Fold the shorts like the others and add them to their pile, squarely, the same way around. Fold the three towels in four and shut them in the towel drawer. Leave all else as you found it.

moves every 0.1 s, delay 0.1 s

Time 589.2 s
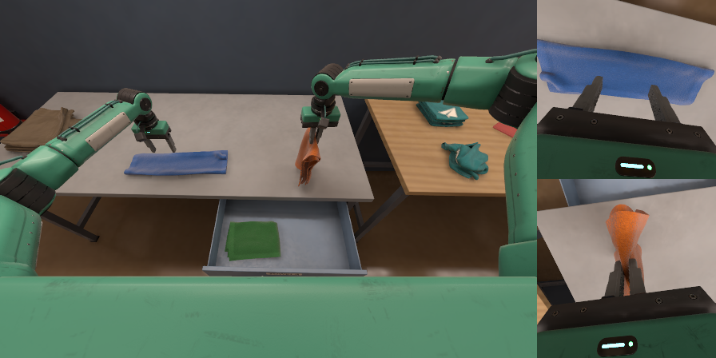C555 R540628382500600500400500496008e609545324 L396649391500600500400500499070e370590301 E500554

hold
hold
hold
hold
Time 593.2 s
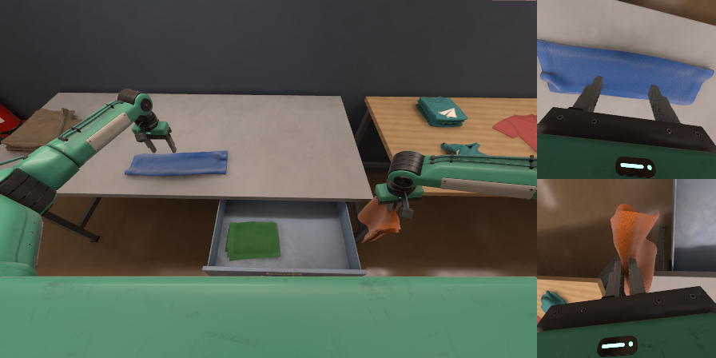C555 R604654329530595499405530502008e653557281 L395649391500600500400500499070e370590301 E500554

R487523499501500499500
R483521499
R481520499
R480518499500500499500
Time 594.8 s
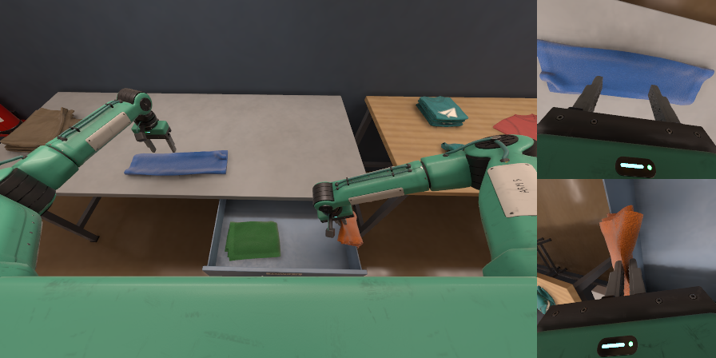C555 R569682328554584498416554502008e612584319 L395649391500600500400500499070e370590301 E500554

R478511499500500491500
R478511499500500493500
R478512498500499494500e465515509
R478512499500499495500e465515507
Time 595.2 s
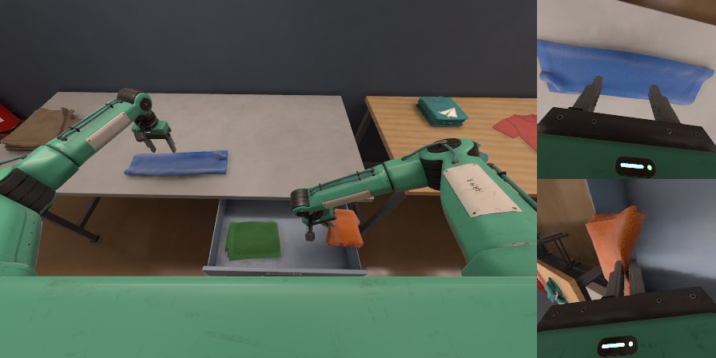C555 R560687328563578498422563502008e601590323 L396649391500600500400500499070e370590301 E500554

R478513499501500495500e467516504
R479513499501500495500e467518502
R479514499500500495500e467517501
R481513499500500495500
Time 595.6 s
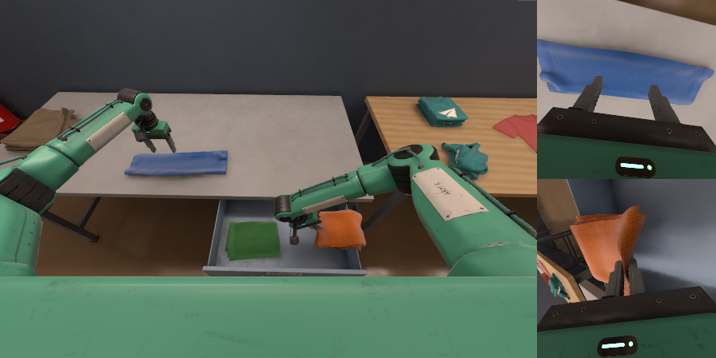C555 R550693328570572499428570502008e583598325 L396649391500600500400500499070e370590301 E500554

R488508499
hold
hold
hold
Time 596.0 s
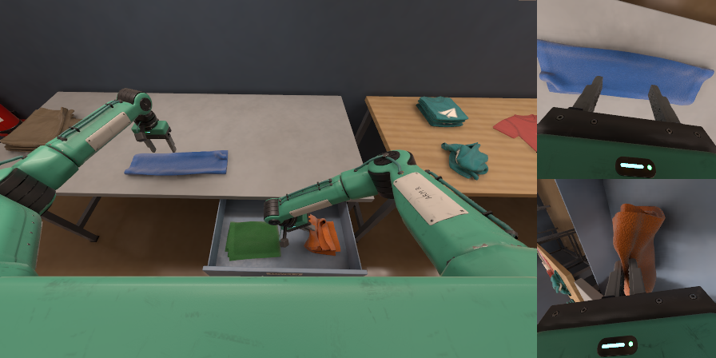C555 R545696328572569499431572502008e579601325 L396649391500600500400500499070e371590301 E500554

hold
hold
R501500500500500499500
hold
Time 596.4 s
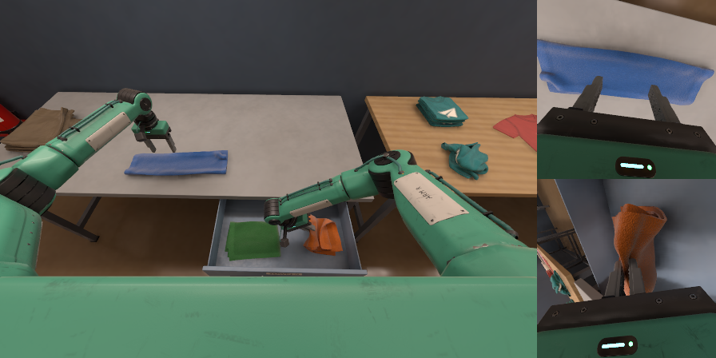C555 R545696328572570499430572502008e579601325 L396649391500600500400500499070e370590301 E500554

hold
hold
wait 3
R500500499
R496503499
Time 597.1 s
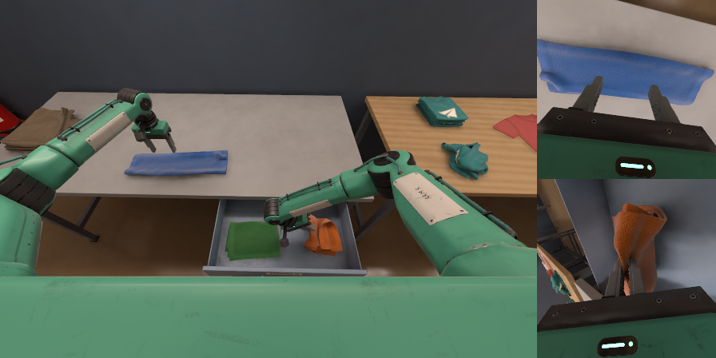C555 R545697328572569499431572502008e579601325 L396649391500600500400500499070e370590301 E500554

R491507499
R488510499
R487510499
R487510499
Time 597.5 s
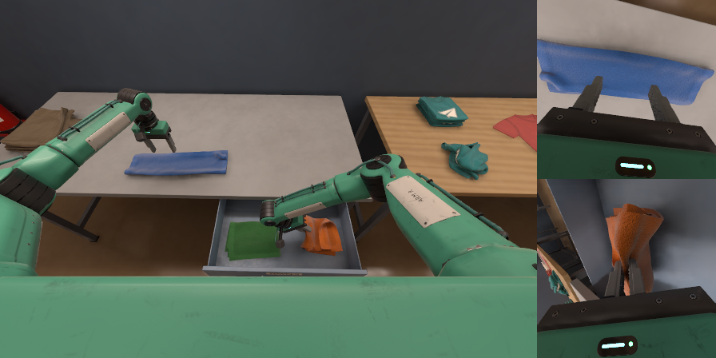C555 R540701328572569498431572502008e573605323 L396649391500600500400500499070e370590301 E500554

R488509499
R488509499
R488509499500499500500
R487509499
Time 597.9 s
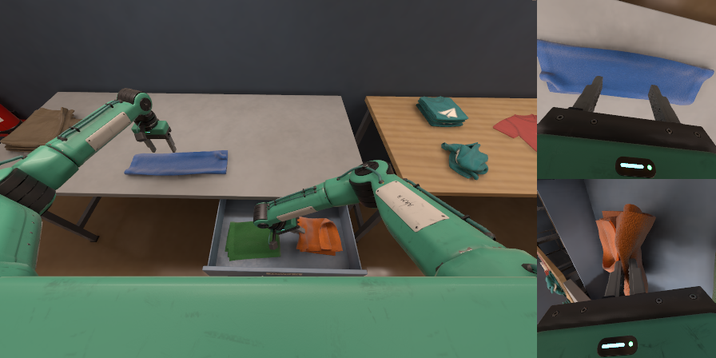C555 R536705328572569498431572502008e568608322 L396649391500600500400500499070e370590301 E500554

R488509499
R488509499500500499500
R488508499e480506495
R487508499500500499500e479506495
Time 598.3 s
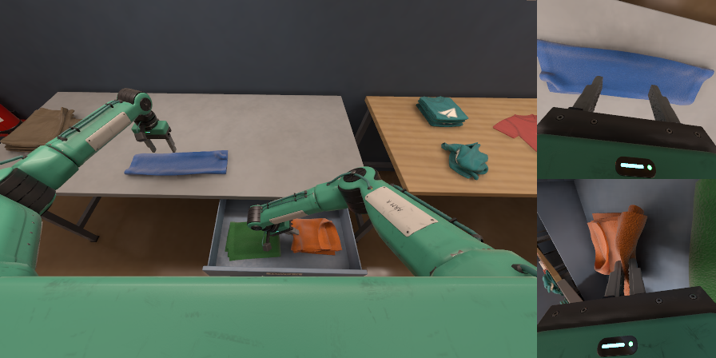C555 R530709328573568498432573501008e562611320 L396649391500600500400500499070e370590301 E500554

R487509499500500499500
R487508499500500498500
R488507500
R493504499
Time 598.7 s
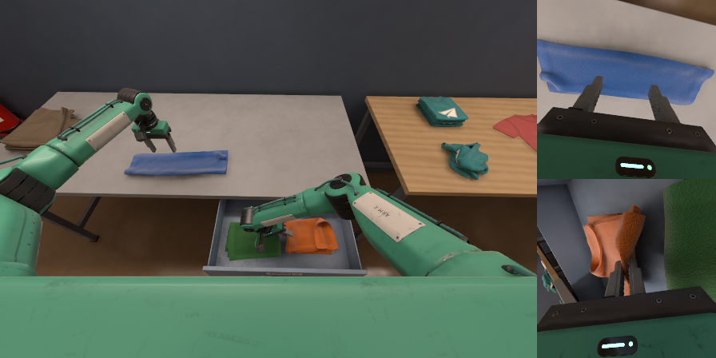C555 R524713328574567498433574501008e554614317 L396649391500600500400500499070e371590301 E500554

hold
hold
hold
hold
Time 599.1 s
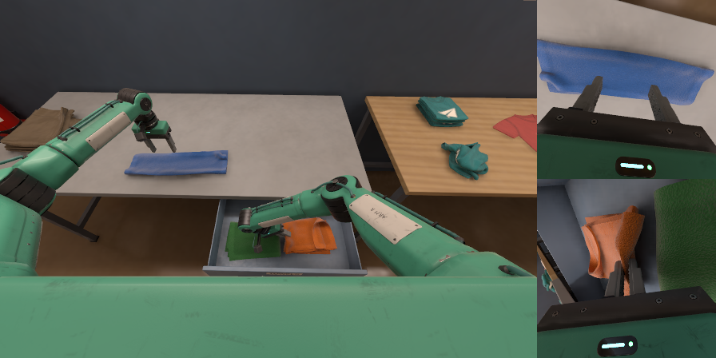C555 R523713328574567498433574501008e551616316 L396649391500600500400500499070e371590301 E500554

R501499499500500500520
hold
hold
hold
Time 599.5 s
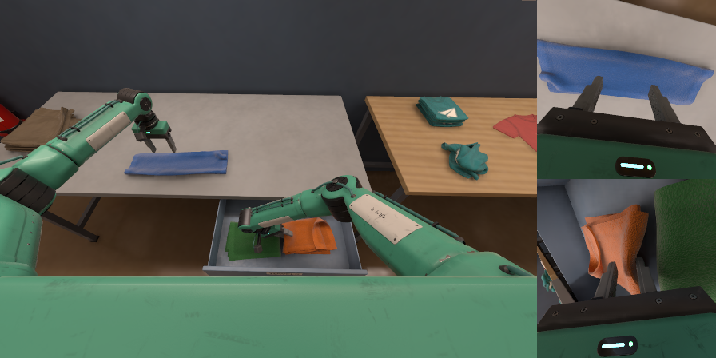C555 R523713328574567498433574501028e551616316 L396649391500600500400500499070e371590301 E500554

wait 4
R489494500
R479488500
R480481499500500503500
R490478500501500507500e511483513
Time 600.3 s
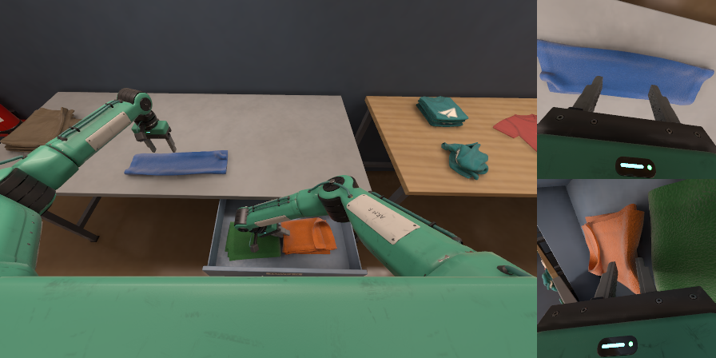C555 R518711328574567498433574501028e548615316 L396649391500600500400500499070e370590301 E500554

R497478501501500511500
R500480501500500513500
R505485501500500514500
R510491501500500515500
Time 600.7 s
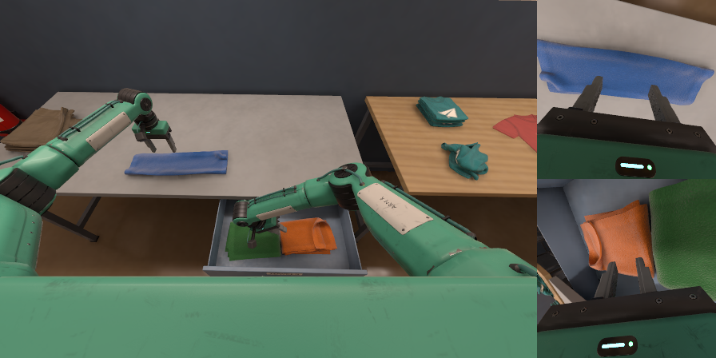C555 R515702329564577499423564502028e557608322 L396649391500600500400500499070e371590301 E500554

R517495502500500516500
R525496502500500516500
R533497503500500516500e558486498
R535498502500500515500e557486494
